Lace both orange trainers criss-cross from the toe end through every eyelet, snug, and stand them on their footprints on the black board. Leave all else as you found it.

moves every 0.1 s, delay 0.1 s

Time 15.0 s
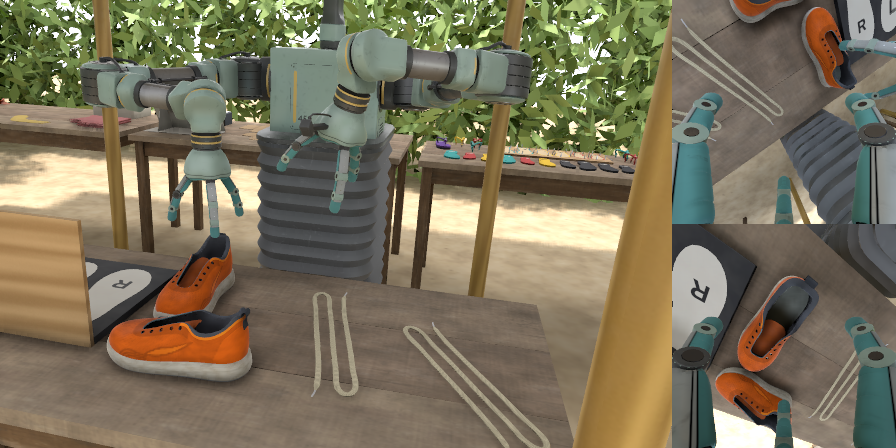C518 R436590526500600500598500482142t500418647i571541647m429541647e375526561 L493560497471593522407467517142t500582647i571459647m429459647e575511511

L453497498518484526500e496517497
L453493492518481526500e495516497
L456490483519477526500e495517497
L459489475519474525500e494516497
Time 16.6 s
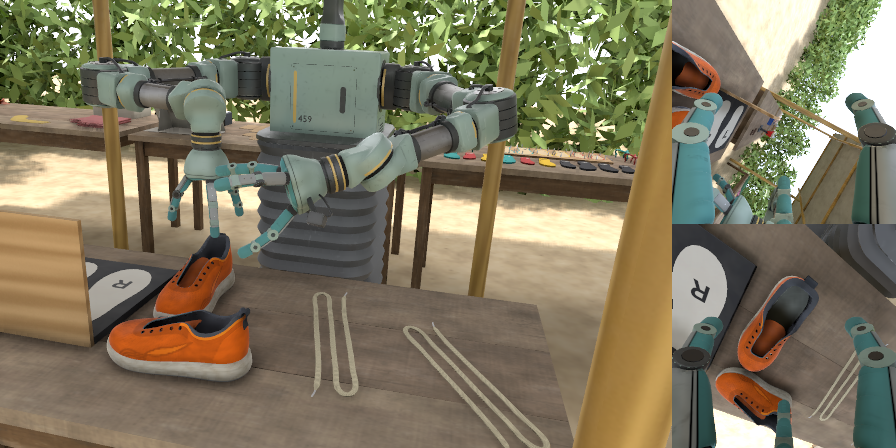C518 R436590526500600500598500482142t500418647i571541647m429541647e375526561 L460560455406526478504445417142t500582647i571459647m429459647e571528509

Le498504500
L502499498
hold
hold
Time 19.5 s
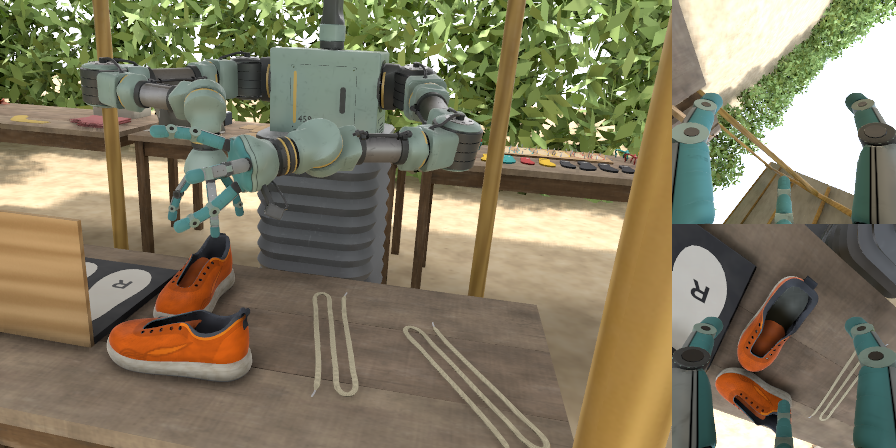C518 R436590526500600500598500482142t500418647i571541647m429541647e375526561 L443548443417513446551477417142t500582647i571459647m429459647e556541508

L490527505519495490500e473519504
L501541503514498479500e477512503
L516553499508502467500e482504501
L531558495503506458500e488497500
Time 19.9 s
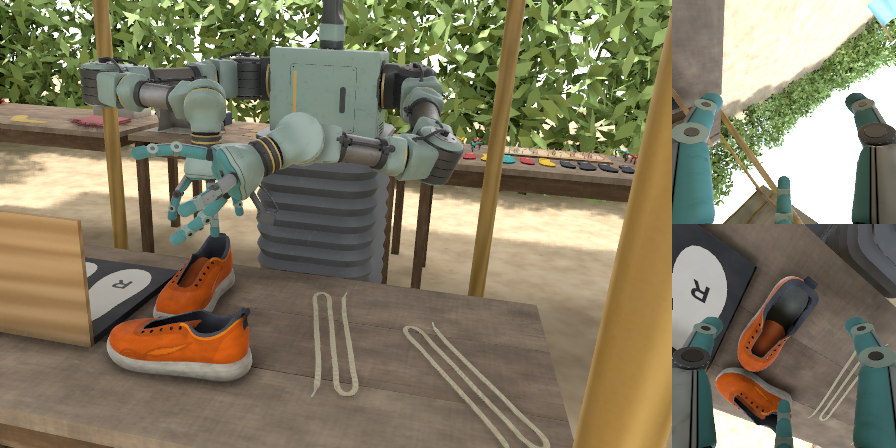C518 R436590526500600500598500482142t500418647i571541647m429541647e375526561 L440559444424535445554487417142t500582647i571459647m429459647e547548509

L545560494499511452500e491490497
L553555496499516451500e493488497
L558548500500520452500e495486497
L559540504503524456500e493488497
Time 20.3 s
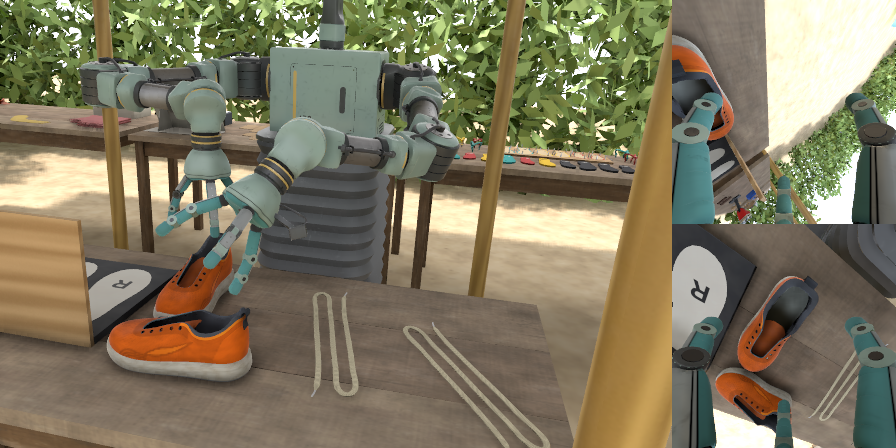C518 R436590526500600500598500482142t500418647i571541647m429541647e375526561 L455580441446570453528462412142t500582647i571459647m429459647e545546509

L558532508505526460500
L554525510507527465500
L550519512508526469500
L545512513509525474500
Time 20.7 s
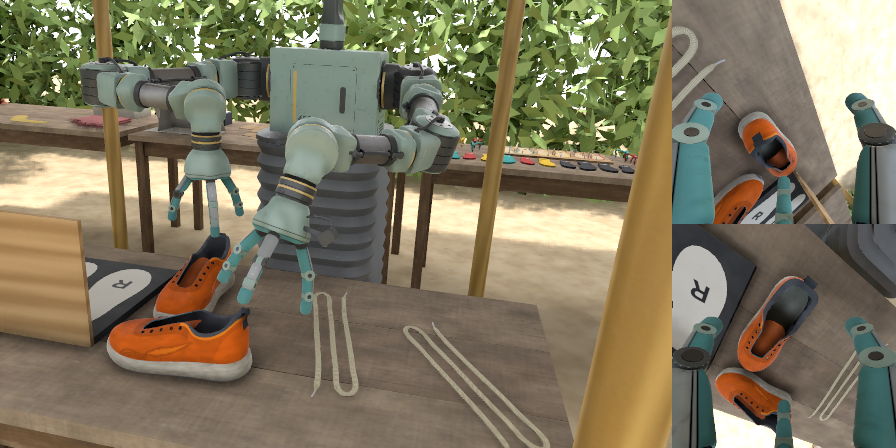C518 R436590526500600500598500482142t500418647i571541647m429541647e375526561 L475592443473591469483464408142t500582647i571459647m429459647e545542508

L540508513509524478500
L535504512509522482500
L529502511508519486500
L523500509506515489500
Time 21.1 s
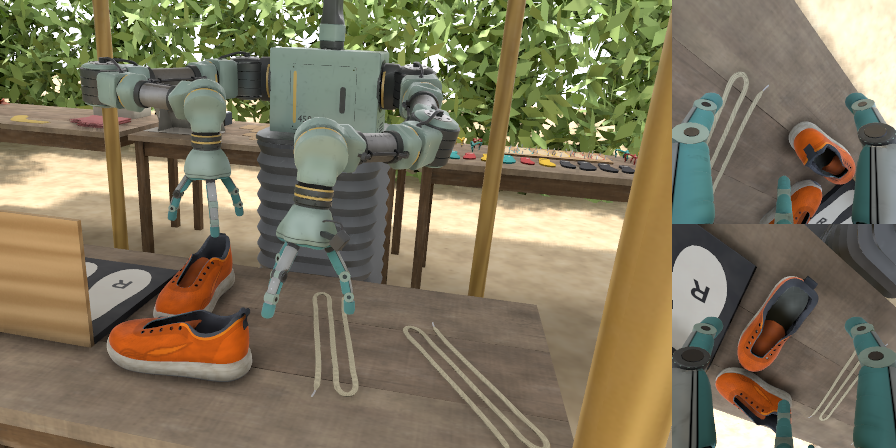C518 R436590526500600500598500482142t500418647i571541647m429541647e375526561 L488596447490598483451481415142t500582647i571459647m429459647e544539507

L517499507505511493500
L512499505503506495500
L506499503502503498500
hold
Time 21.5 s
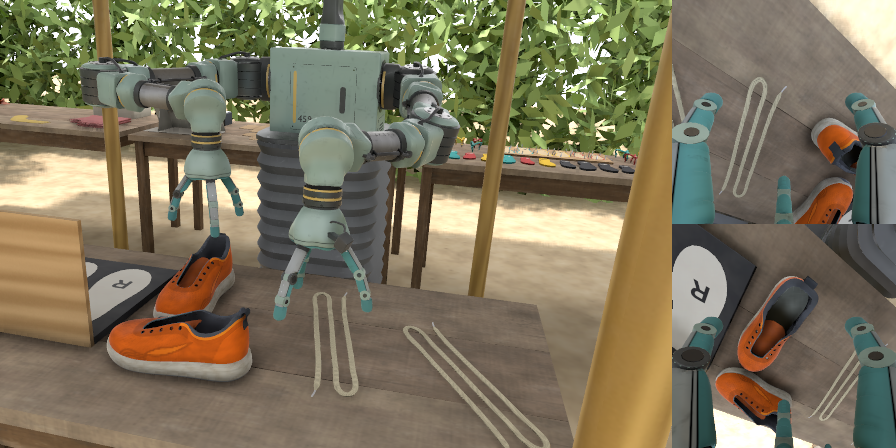C518 R436590526500600500598500482142t500418647i571541647m429541647e375526561 L494596449497599490439490421142t500582647i571459647m429459647e544538507

L501498502
hold
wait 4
L502499502
hold
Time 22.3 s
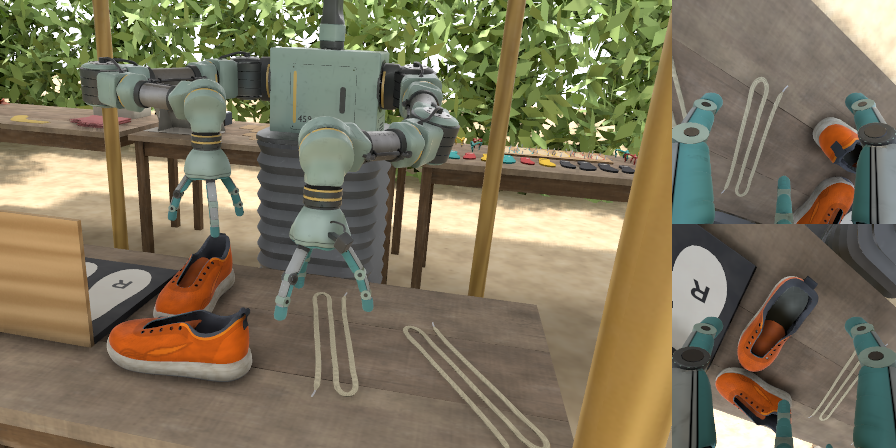C518 R436590526500600500598500482142t500418647i571541647m429541647e375526561 L494596449498599490439491422142t500582647i571459647m429459647e544538507

hold
hold
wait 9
R501517500
R500535500
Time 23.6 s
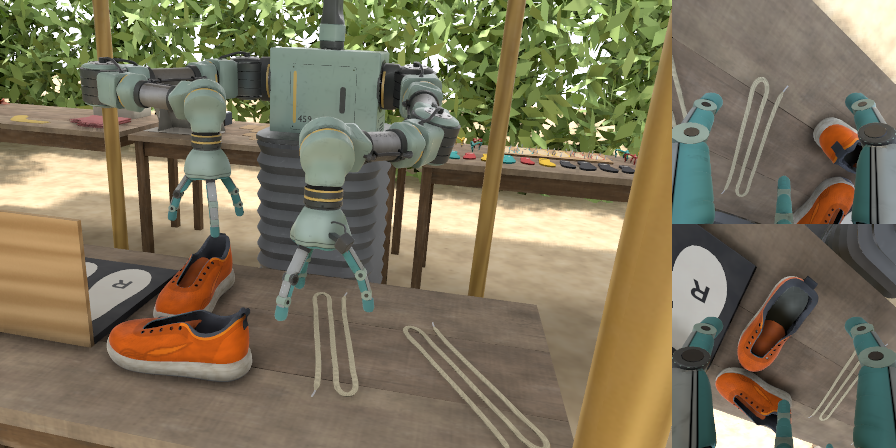C518 R436590526500600500598500482142t500418647i571541647m429541647e375526561 L494596449498599490439491422142t500582647i571459647m429459647e544538507

R500550501501500501500
R500553500
R500550500
R501547501
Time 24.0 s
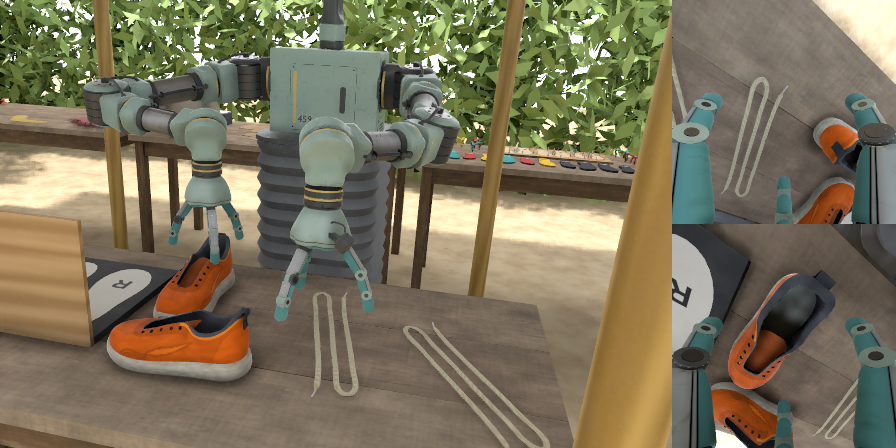C518 R436606526500600501598500482142t500418647i571541647m429541647e376536561 L494596449498599490439491422142t500582647i571459647m429459647e544538507

R501544501e506538506
R501540502e506534506
R501528501
R500514501
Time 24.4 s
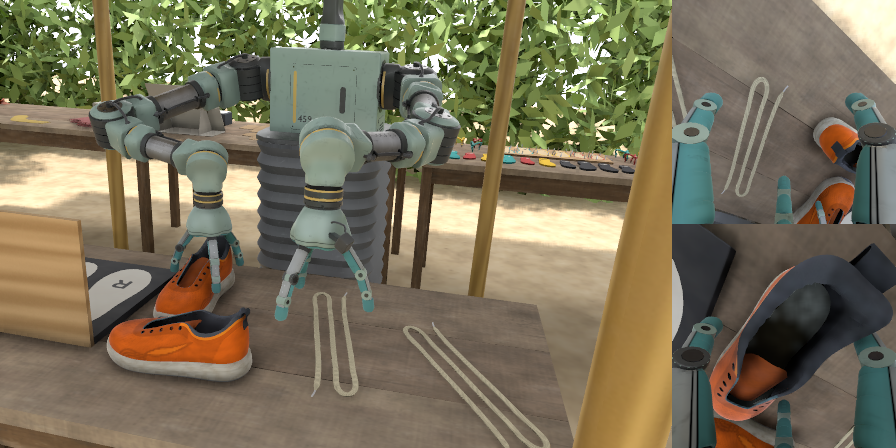C518 R436621526500600501598501482142t500418647i571541647m429541647e378548562 L494596449498599490439491422142t500582647i571459647m429459647e544538507

hold
Rt500504500i497498500m503498500
Rt500505500i496498500m504498500
Rt500505500i496498500m504498500
Rt500504500i496498500m504498500
Rt500503500i496498500m504498500
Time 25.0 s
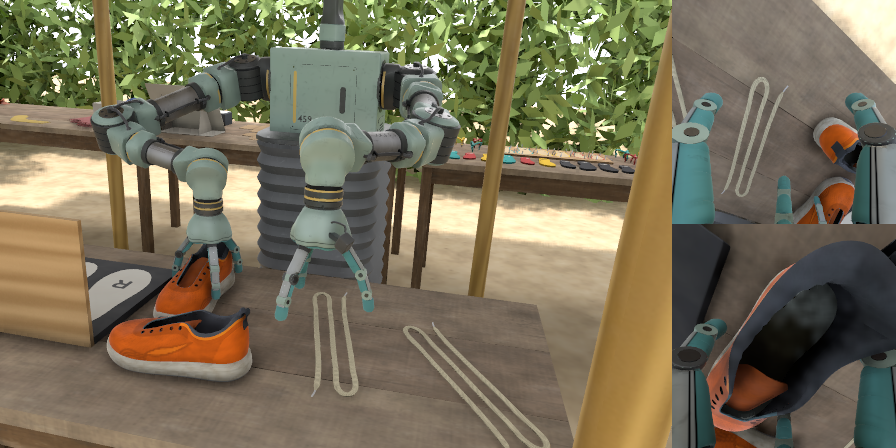C518 R436624526500600501598500482135t500424647i566538647m434538647e378551563 L494596449498599490439491422142t500582647i571459647m429459647e544538507

Rt500503500i497498500m503498500
Rt500502500i497498500m503498500
Rt500503500i497498500m503498500
Rt500503500i497498500m503498500
Rt500503500i497498500m503498500
Rt500503500i497498500m503498500
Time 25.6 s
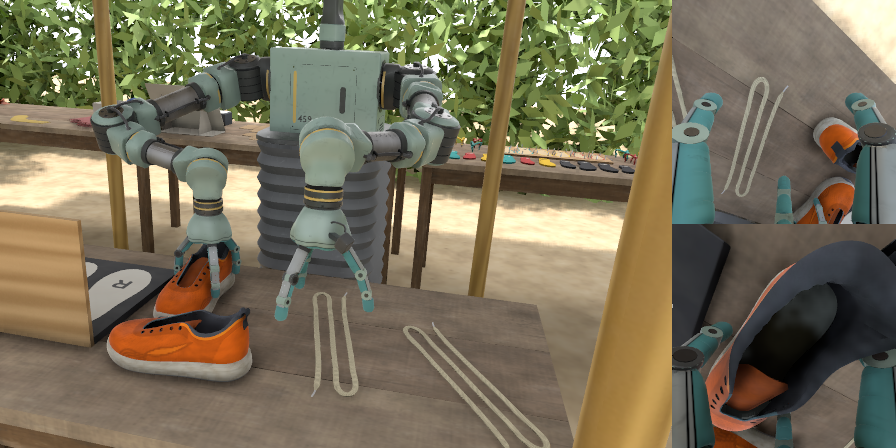C518 R436624526500600501598501482124t500429647i560535647m440535647e378551563 L494596449498599490439491422142t500582647i571459647m429459647e544538507

Rt500503500i497498500m503498500
Rt500503500i497498500m503498500
Rt500503500i497498500m503498500
Rt500503500i497498500m503498500
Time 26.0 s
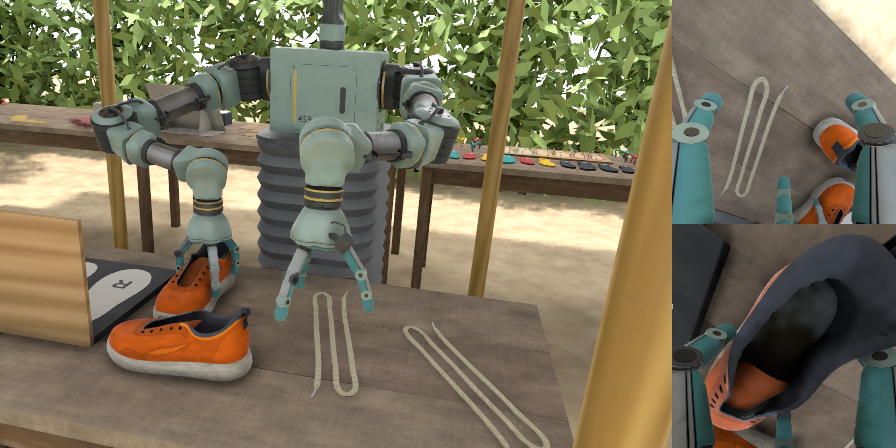C518 R436624526500600501598501482115t500434647i556532647m443533647e378551563 L494596449498599490439491422142t500582647i571459647m429459647e544538507

Rt500503500i497498500m504498500
Rt500498500i501500500m504498500
hold
Rm504497500
Rm504497500
Ri500501500m504497500
Rm504497500
Rm504497500
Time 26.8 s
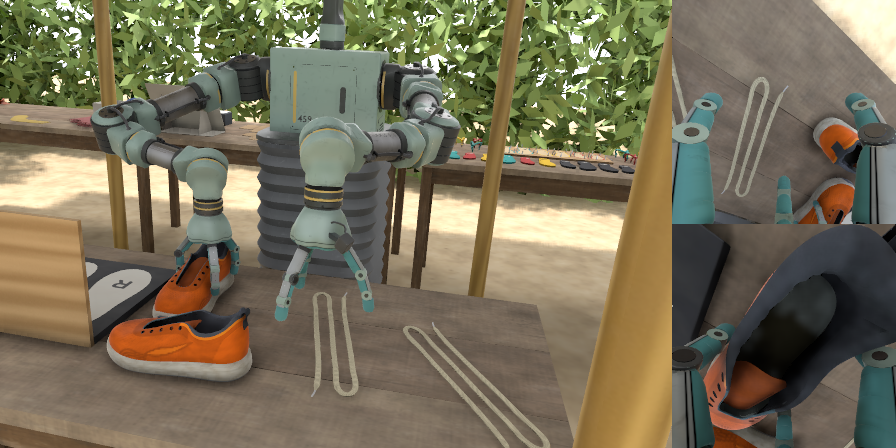C518 R436624526500600501598501482112t500432647i556533647m449530646e378551563 L494596449498599490439491422142t500582647i571459647m429459647e544538507

Rm504497500
Ri501500500m504497500
Rm504497500
Rm505497500
hold
Rt500510500i493496500m508494500
Rt500523500i477487500m522486497
Rt500534498i463479495m535478491
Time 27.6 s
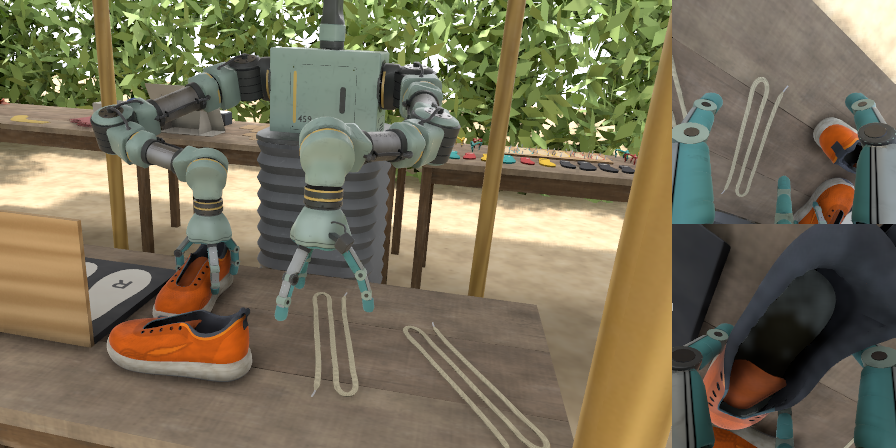C518 R435624526500600501598501482105t500434647i553530647m454529646e378551563 L494596449498599490439491422142t500582647i571459647m429459647e544538507

Rt500535497i466479493m536476489
Rt500540494i468477489m533475486
Rm528476487
Ri476479491m526475488
